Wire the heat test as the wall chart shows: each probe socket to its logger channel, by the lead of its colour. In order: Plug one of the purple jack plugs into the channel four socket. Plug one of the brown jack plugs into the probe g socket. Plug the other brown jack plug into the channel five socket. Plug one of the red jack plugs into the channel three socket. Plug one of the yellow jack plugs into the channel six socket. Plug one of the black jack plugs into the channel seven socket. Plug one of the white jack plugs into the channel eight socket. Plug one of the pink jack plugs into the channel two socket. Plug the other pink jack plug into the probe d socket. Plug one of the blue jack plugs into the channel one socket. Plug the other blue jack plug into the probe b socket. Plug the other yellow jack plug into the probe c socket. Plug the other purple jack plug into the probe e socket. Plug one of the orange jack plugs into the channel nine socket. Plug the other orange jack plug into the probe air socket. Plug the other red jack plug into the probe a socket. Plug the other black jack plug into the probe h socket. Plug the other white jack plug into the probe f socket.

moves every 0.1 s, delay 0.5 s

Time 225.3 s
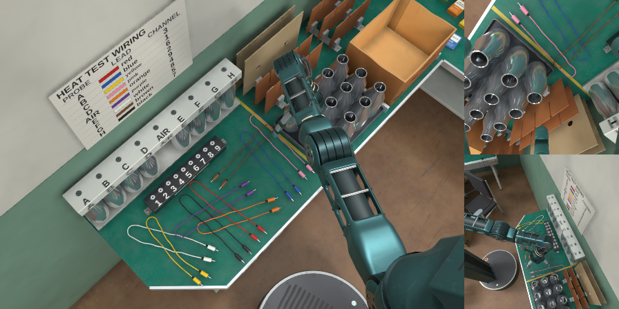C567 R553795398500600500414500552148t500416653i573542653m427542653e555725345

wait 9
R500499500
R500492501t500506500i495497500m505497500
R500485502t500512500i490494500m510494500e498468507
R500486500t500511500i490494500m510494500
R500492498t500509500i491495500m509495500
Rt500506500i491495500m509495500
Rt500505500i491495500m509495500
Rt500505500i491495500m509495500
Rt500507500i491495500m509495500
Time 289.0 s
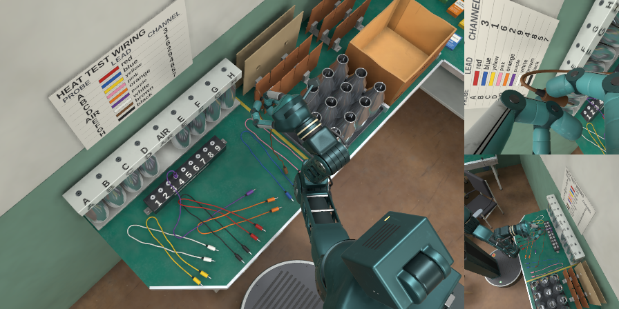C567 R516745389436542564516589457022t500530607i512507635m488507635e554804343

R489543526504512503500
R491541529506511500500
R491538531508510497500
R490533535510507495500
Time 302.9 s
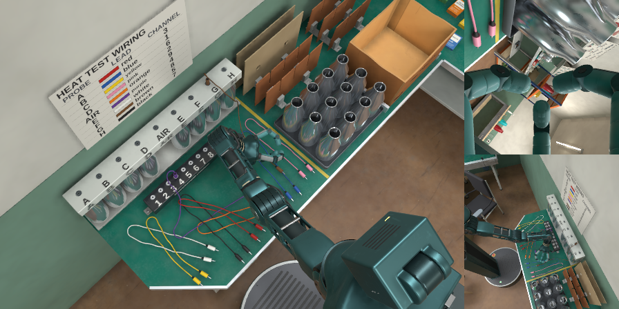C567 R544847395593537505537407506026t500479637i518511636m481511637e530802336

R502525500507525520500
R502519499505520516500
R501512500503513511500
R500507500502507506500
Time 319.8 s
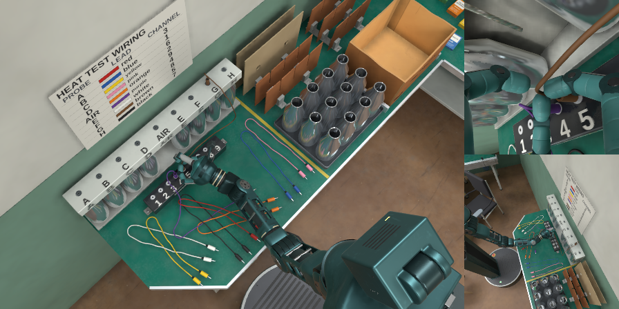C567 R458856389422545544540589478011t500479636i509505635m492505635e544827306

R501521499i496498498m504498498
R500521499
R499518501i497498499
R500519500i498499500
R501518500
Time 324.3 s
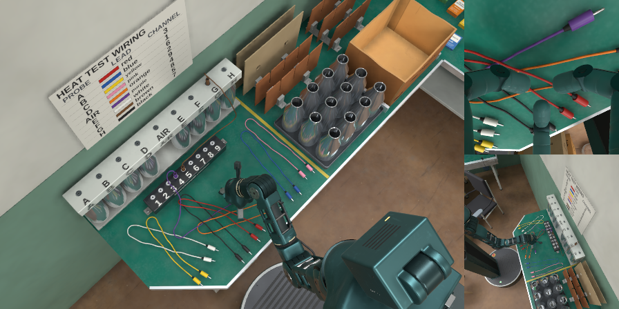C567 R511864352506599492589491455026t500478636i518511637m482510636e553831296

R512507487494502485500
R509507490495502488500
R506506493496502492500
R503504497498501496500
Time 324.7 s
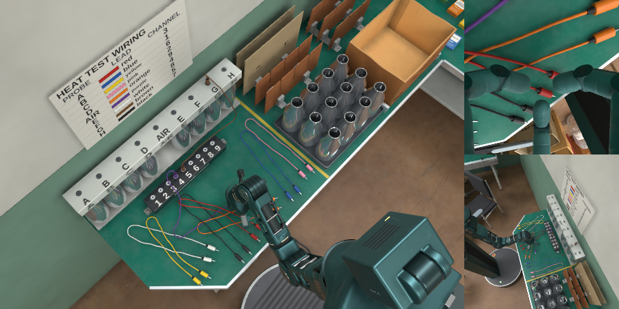C567 R519865344530593479581464454026t500478636i518511637m482510636e550831297

R501501499
hold
hold
Rt500505505
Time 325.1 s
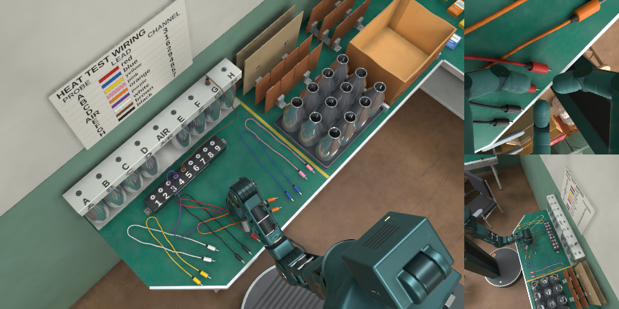C567 R524868339545584471571446455026t500478636i518511637m482510636e548830298

Rt500507508
Rt500513501
Rt500521489
Rt500521488
Rt500519486
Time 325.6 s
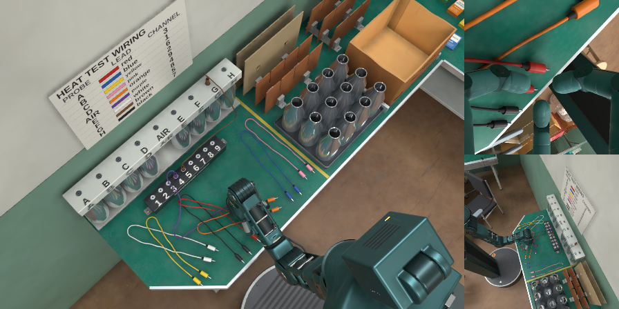C567 R524868339546584470570445455026t500479637i518511637m482510636e548830298

Rt500517485
Rt500516484
Rt500514485
Rt500513487
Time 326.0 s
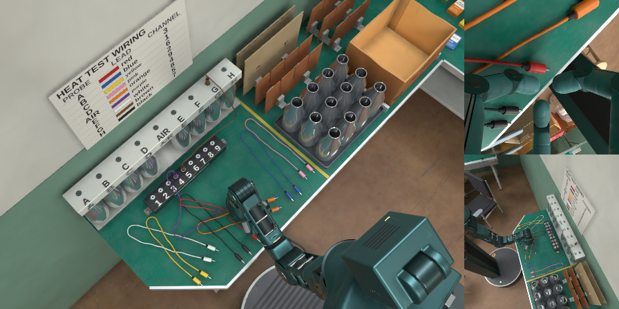C567 R524868339546584471570445455014t500497635i518511637m482510636e548830298

hold
hold
R500508500
R500515500
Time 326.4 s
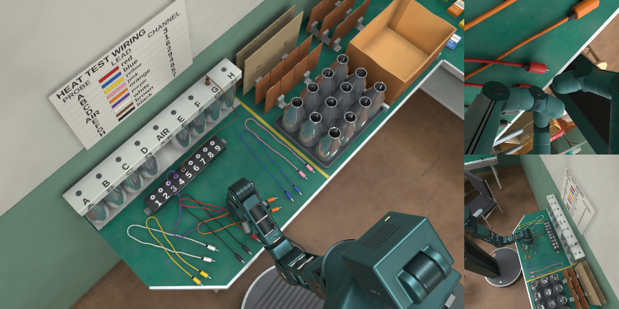C567 R524868339546584471570445455025t500519617i518511637m482510636e548830298

R500518500500499500500
R499518501
R499517501
R500514500t500499498
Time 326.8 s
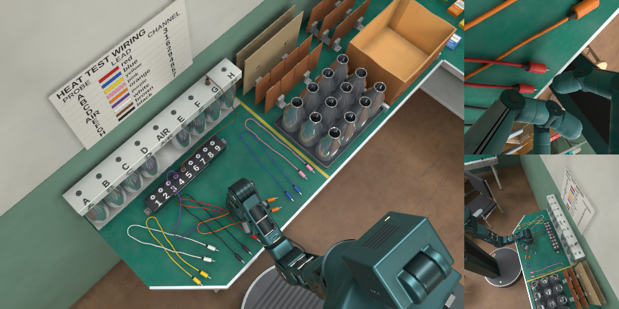C567 R524869339546584471570445455032t500530607i518511637m482510636e548830298

hold
R500502500
hold
hold
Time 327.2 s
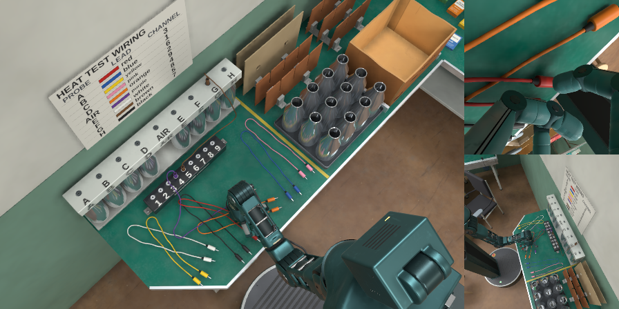C567 R524876339547584471571445456032t500530607i518511637m482510636e549831296

Rt500500501i493496502m507496502
hold
Rt500501502i488493492m507496502
Ri489494489m508496501
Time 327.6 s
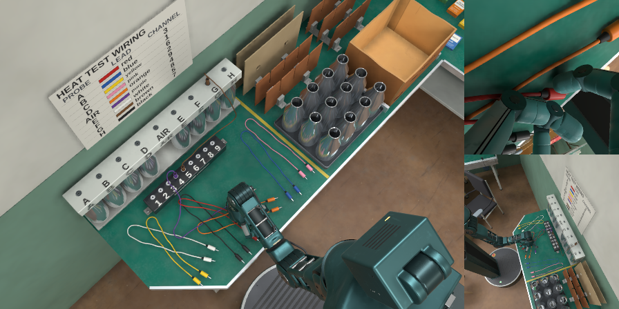C567 R524879339546584471571445455031t500529604i518511637m482510636e549831296

Ri491495491m513493490
Rt500500498
Rt500499497
hold
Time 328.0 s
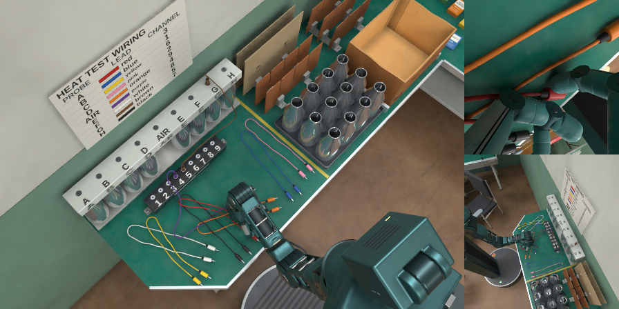C567 R524879339546584471571445455025t500529605i514508638m486508638e549831296

hold
R500493501
R500483501t500500501i492495494
R500480500
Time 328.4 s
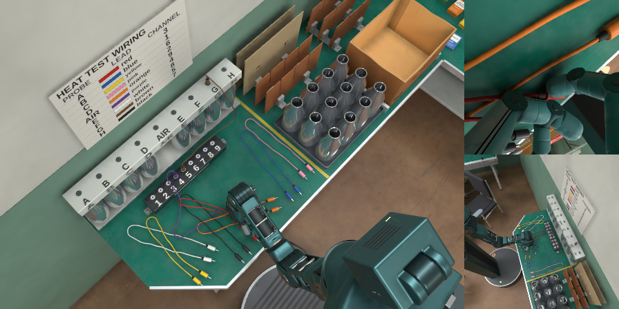C567 R524879339546584471571445456024t500530605i513507635m486508638e549831296

R500483500t500501502
R500489500t500501502
hold
hold
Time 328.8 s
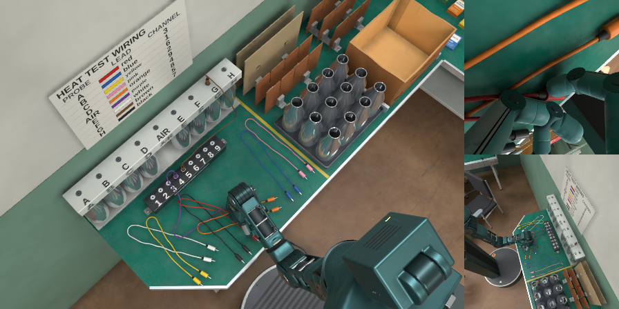C567 R524877339546584471571445455023t500529604i513507635m486508638e549831297

hold
hold
hold
R497494504502500503500
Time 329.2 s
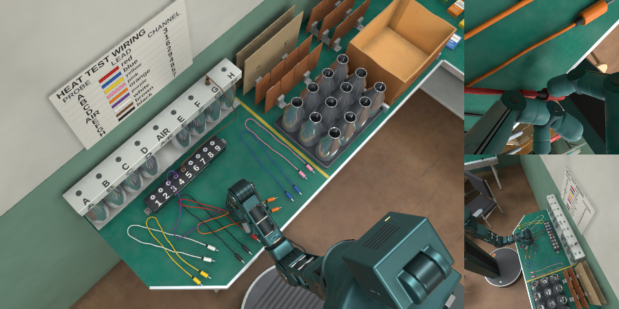C567 R524870339546584471571446455024t500530606i513508635m487508638e548831297

R494487510504500506500
R491485516507501510500
R489486520509501513500
R488487523510501514500
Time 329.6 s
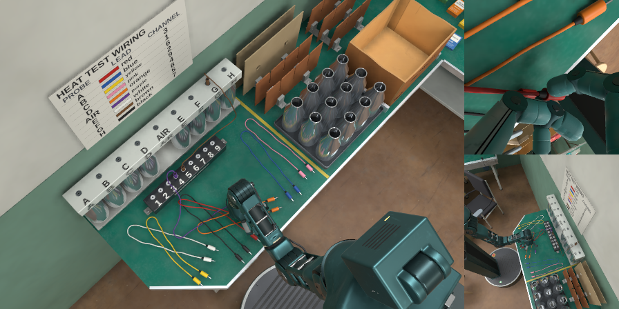C567 R524871339546584471571445455024t500530606i513508635m487508638e548831297

R488489525511501515500
R487490526511501515500
R487491525511501515500
R487491525511501515500
